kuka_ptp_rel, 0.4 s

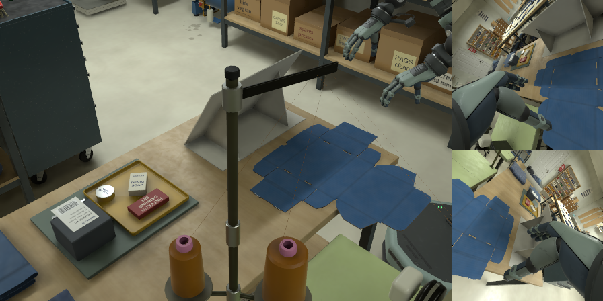R joints 150 43 60 117 61 -6 -24, 491 -171 1109, 9 4 -99, 98 16 10, 81, tips 13 -9 103, 18 88 105, 3 89 105, -11 89 102. L joints 144 29 61 105 57 -7 -24, 531 104 1111, 8 -3 -100, -97 21 -9, 81, tips 13 10 103, 18 -89 104, 3 -89 105, -11 -89 102. Torso joints 692. Base. Camera 1305 1029 1808, -23 -76 -61, -96 30 -1

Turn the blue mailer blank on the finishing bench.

R: PTP_REL {A1 -10.18, A2 8.66, A3 -3.04, A4 4.78, A5 -10.44, A6 13.22, A7 -11.85}
R: SET_thumb({thumb_x 0.1, thumb_y 0.6, thumb_z 1.1})
R: SET_index({index_x 0.0, index_y -0.7, index_z 1.1})
R: SET_middle({middle_x 0.0, middle_y -1.3, middle_z 0.0})
R: SET_ring({ring_x 0.0, ring_y -1.0, ring_z 0.0})
L: PTP_REL {A1 -13.15, A2 -1.33, A3 -2.29, A4 -5.70, A5 -13.18, A6 9.33, A7 -11.68}
L: SET_index({index_x 0.0, index_y 1.0, index_z 0.0})
L: SET_middle({middle_x 0.0, middle_y 2.2, middle_z 0.0})
L: SET_ring({ring_x 0.0, ring_y 1.0, ring_z 0.0})
SET_torso({t1 1.1})
